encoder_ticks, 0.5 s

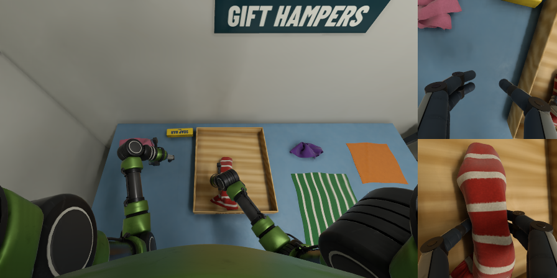R joints -31 -15 94 11 -57 108, 381 -92 49, 31 -35 -89, 0 -93 36, 46, tips 0 -32 145, 12 30 146, -12 32 146. L joints 14 -9 109 43 -95 85, 438 228 173, 17 -1 -99, 13 -99 3, 40, tips 0 29 146, 12 -28 147, -12 -28 147. Torso joints 805. Base. Head 0 60. Camera 99 0 993, 50 0 -87, 0 -100 0
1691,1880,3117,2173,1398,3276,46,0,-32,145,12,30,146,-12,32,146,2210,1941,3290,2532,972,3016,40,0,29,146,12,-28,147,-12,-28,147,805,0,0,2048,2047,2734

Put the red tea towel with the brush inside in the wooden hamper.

1674,1892,3096,2231,1441,3273,31,0,-15,140,12,17,143,-12,18,144,2211,1941,3291,2532,972,3016,41,0,28,146,12,-28,147,-12,-29,147,805,0,0,2048,2047,2733
